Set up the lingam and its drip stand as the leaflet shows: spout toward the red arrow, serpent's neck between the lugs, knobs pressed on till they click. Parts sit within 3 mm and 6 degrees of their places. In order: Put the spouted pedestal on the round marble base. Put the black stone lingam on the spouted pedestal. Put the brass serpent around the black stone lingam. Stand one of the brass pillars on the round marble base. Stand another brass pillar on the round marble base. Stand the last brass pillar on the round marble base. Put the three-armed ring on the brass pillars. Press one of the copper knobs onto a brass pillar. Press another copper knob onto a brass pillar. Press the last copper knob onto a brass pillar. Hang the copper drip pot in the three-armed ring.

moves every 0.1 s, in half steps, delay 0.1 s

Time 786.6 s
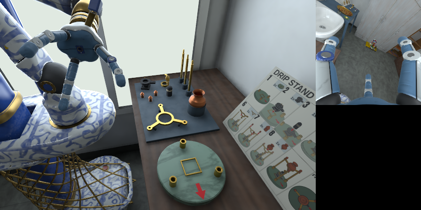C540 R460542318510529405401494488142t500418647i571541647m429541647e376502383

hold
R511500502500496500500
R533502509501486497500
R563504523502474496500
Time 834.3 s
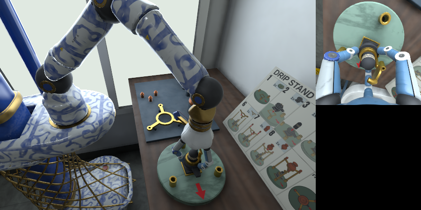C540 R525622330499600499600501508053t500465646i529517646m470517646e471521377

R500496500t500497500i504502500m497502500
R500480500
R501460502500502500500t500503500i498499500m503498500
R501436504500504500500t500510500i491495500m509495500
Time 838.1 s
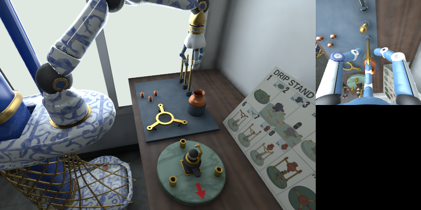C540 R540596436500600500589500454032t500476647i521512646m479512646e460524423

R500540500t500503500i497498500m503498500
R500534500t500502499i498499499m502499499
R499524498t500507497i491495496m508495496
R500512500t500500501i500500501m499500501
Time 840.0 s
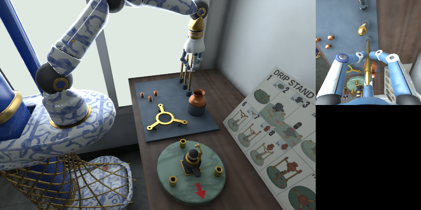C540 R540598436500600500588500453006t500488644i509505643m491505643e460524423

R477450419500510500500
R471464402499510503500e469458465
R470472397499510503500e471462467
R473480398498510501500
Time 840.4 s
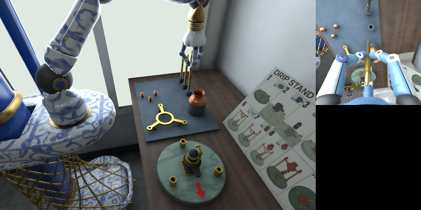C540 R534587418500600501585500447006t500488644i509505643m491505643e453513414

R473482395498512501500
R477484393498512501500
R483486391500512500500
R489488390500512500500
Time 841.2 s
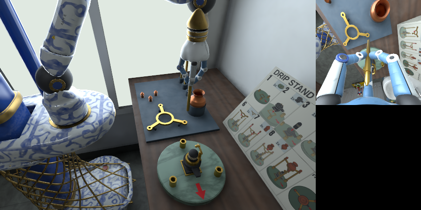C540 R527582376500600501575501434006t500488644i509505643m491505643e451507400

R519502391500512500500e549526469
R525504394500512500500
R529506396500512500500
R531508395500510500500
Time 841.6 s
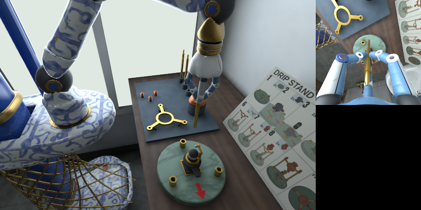C540 R531582351499600502569502427006t500488644i509505643m491505643e464514390

R532510397500510500500
R530514408499508498500
R527516425499508498500
R519516449
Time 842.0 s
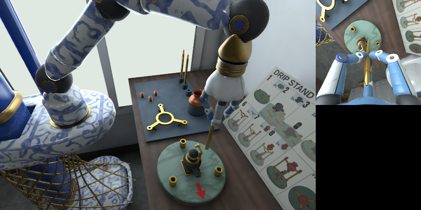C540 R537585330499600502563502423006t500488644i509505643m491505643e474524376

R515516468
R509512484499502498500
R505508497
R503504501
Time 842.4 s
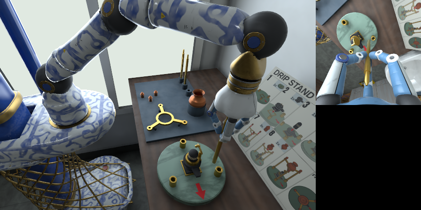C540 R540588324499600502562502421006t500488644i509505643m491505643e476527373

R501502502
R500502500
hold
hold
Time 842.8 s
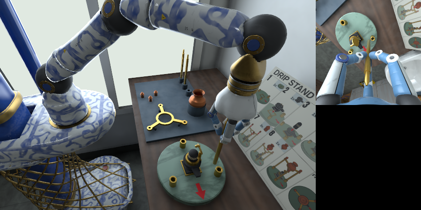C540 R540588324499600501562501421006t500488644i509505643m491505643e476527373

hold
hold
R509504496501500502500
R519510492502500503500
R525514491
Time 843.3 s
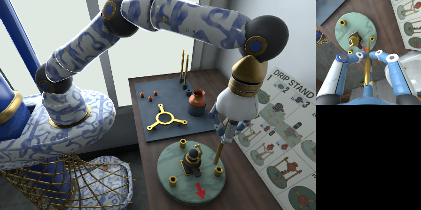C540 R542589324498600502562502421006t500488644i509505643m491505643e477528372

R522516493
R512516497
R506514498
R502510499
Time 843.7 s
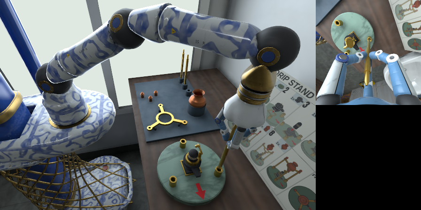C540 R545593323498600502562503421006t500488644i509505643m491505643e480534368

R502510499
R500514500
R498518501
R498524501
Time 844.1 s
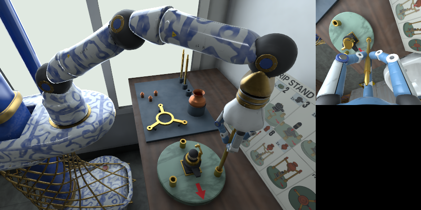C540 R546596322498600502562503421006t500488644i509505643m491505643e481535368

R500528500
R500526500
R500520500
R500512500
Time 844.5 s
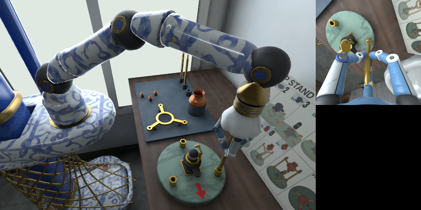C540 R546601322498600502562503421006t500488644i509505643m491505643e481536369

R500504500
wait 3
Rt500509495i489493493m511493493
Rt500501500i499500500m501500500
Rt500499500i501500500m499500500
R500502500t500499500i501501500m499501500
Rt500498499i501501499m499501499
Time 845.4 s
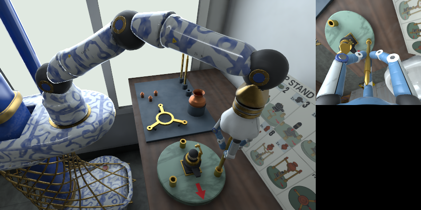C540 R546602322498600502562503421010t500486644i511506643m489506643e482536369

Ri501501500m499501500
Rt500498500m499501500
Rt500499500i501500500
R500488500t500495501i506503501m494503501
R500470500t500493502i508504502m492504502
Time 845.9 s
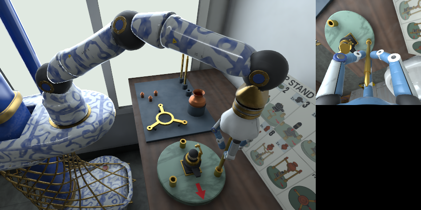C540 R546602323498600502562503421013t500484644i512507643m488507643e482536369

R500446500t500493502i507504503m492504503
R498422501500498500500t500495502i505503503
R497404507500496500500m497502501
R498396518500494500500i502501501m498501501
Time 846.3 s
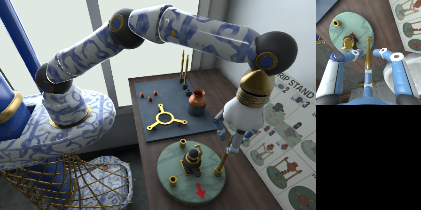C540 R546592323498600502562503422030t500477646i519511646m480511646e480534368

R496400541501492502500
R493412565501492502500
R490434589500490500500e485462556
R488460604500490500500e475452582
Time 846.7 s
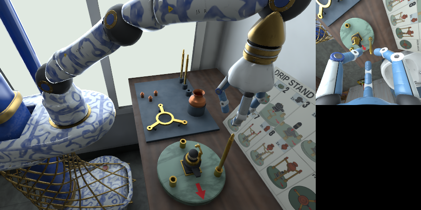C540 R545571330498600502566503425033t500476646i521512647m478512647e478531367

R489486613500490500500
R487504614500490500500
R487514614500490500500
R487518614500490500500
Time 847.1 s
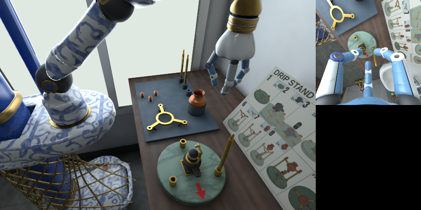C540 R543567353499600501571502430033t500476646i521512647m478512647e471521385

R489520613500490500500
R489522613500490500500
R489522613500490500500
R490524615500490500500e478498553
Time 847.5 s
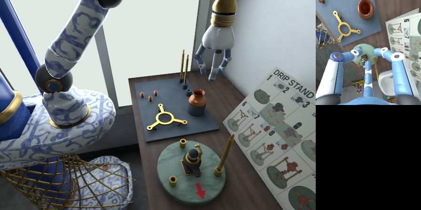C540 R541572377499600501576501435033t500476646i521512647m478512647e463515398

R491526612500490500500
R491528612501490502500
R491526612502490499500
R491528612502490499500
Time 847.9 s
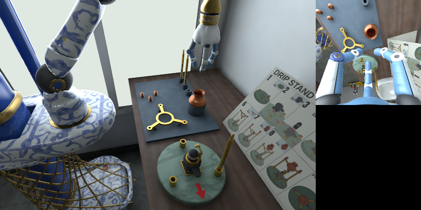C540 R540577401499600500581501441033t500476646i521512647m478512647e459515409

R491530612500490500500
R492532611500492500500
R494532610502492499500
R491534609502490499500
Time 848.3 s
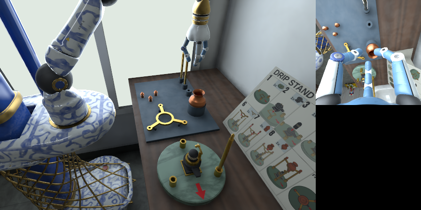C540 R538583424499600500585500447033t500476646i521512647m478512647e458518417

R492534604502492499500e504534545
R495534593502492499500
R496532570
R497528543500496500500
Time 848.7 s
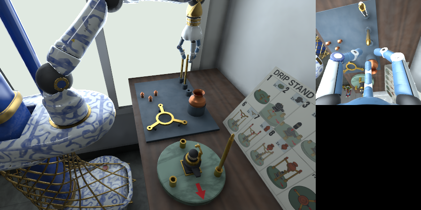C540 R537591446500600500588500452033t500476646i521512647m478512647e459525426

R498520523
hold
hold
hold
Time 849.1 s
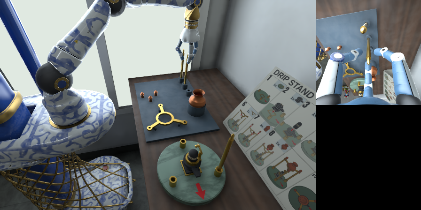C540 R537595453499600499589500454033t500476646i521512647m478512647e460529429

R500500500
hold
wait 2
R500510500i498499500m501500500
R500524500502500499500t500506498i491495497m509495497
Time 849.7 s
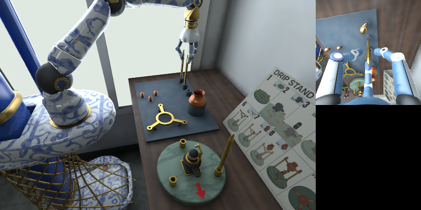C540 R537595452500600500589500453033t500476646i521512647m478512647e460529429

R500536500t500502500i498499500m502499500
R499542498t500503499i496498498m504498498
R500536500t500510496i488493494m512493494
R498526501t500503501i499500501m501499501
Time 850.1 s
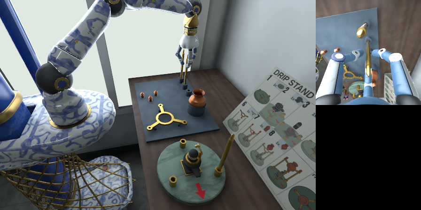C540 R537603452500600500589500454023t500479646i516509645m483510645e460529430

R498514501t500504499i494496498m506497498
Rt500509496i487493493m512493493
Rt500498501i504502502m496502502
Rt500499501i502501502m498501502
